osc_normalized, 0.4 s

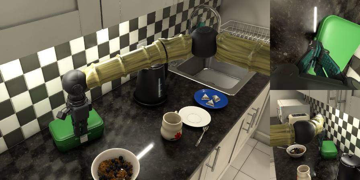R 905 -491 88, 6 -6 -100, 50 -86 8, 0. Camera 724 210 751, -4 -82 -56, -100 5 0

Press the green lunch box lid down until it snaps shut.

[0.000, 0.000, 0.000, 0.000, 0.000, 0.000, 0.91]
